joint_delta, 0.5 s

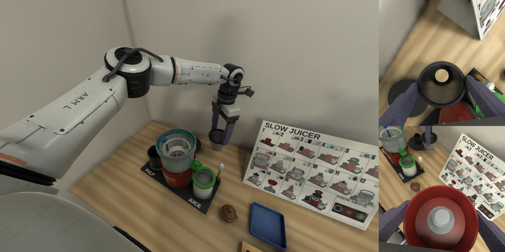R joints 95 97 -42 136 -54 90 -170, 296 -275 409, 44 36 -82, 64 -77 0, 123. L joints 105 12 -116 57 -65 80 -6, 588 113 195, -1 0 -100, -72 -69 0, 94. Torso joints 364. Base. Camera 147 39 585, 70 35 -62, 45 -89 0

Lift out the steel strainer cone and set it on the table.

R500502499501501499499490 L404478462478467401503490 B500500500
